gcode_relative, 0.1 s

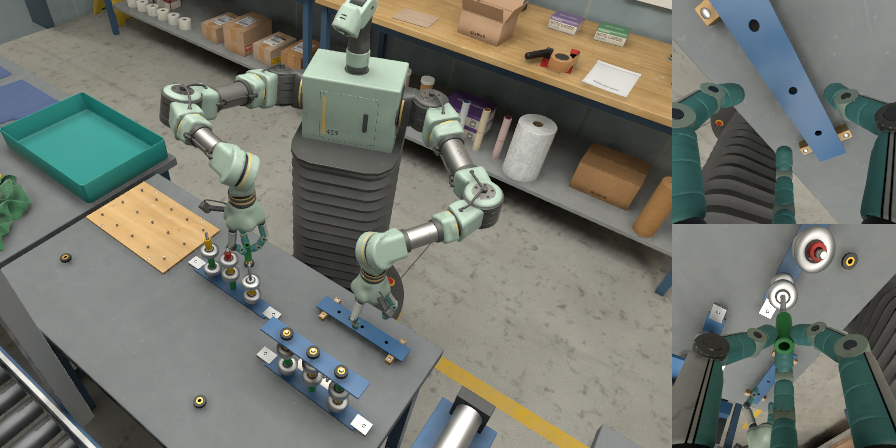R 548 -142 220, 0 0 -100, -92 39 0, 12, tips 0 -15 146, 13 7 146, -11 7 146. L 548 167 65, 0 0 -100, 92 -39 0, 77, tips 0 47 147, 40 -23 146, -40 -23 146. Base. Camera 1323 220 1136, -70 -13 -70, -24 97 5

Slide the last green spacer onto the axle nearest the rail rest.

T1 G91 G1 X-0.7 Y0.1 Z-10.9 A0.0 B0.0 C0.0 S0.0
T2 G91 G1 X0.0 Y0.0 Z0.0 A0.0 B0.0 C0.0 S77.9
